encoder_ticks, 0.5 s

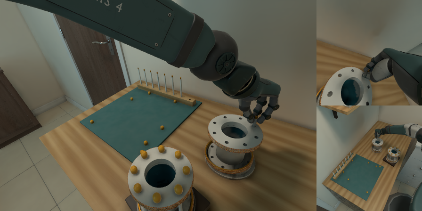R joints 21 48 76 10 2, 755 -242 147, 15 -3 -99, 91 -38 15, 0, tips 16 37 124, 21 52 125, 4 53 125. Torso joints 619. Base. Camera 403 -362 425, 44 70 -57, 79 -61 -13
2281,2592,2914,2165,2074,0,16,37,124,21,52,125,4,53,125,619,0,0,2048

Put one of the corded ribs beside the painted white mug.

2281,2605,2915,2152,2074,0,16,38,123,21,52,126,4,52,125,619,0,0,2048
